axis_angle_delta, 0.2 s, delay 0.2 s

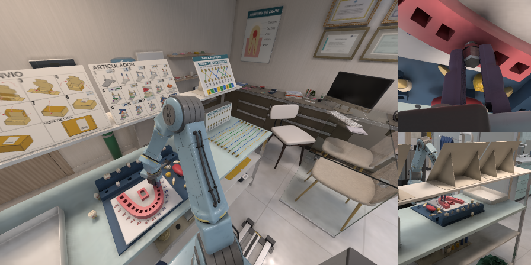R 471 -11 74, 0 0 -100, 88 47 0, 14. Base. Camera 5 124 696, 61 -57 -56, -68 -73 0

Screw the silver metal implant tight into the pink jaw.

position: 0.0 0.6 0.0; rotation: 0.00 0.00 -1.00 51.6; gripper: 0.0
base: 0.0 0.0 0.0
